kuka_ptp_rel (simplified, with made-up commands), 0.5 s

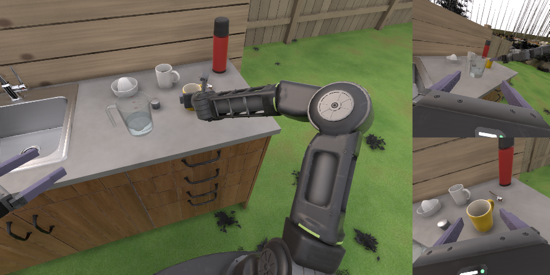R joints 26 34 41 107 53 -41 102, 723 -185 106, 87 -9 -48, -11 -99 -1, 99. L joints -54 -27 -88 124 47 54 58, 470 287 172, 66 -73 -18, -74 -67 1, 110. Torso joints 534. Camera 46 -22 630, 63 -20 -75, -30 -96 0

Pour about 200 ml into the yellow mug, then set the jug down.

R: PTP_REL {A1 21.39, A2 -0.27, A3 8.97, A4 -0.26, A5 -27.15, A6 24.58, A7 7.65}
R: GRIP(36.9)
L: PTP_REL {A1 -0.47, A2 0.05, A3 -0.17, A4 0.06, A5 0.01, A6 -0.37, A7 -0.26}
L: GRIP(47.9)
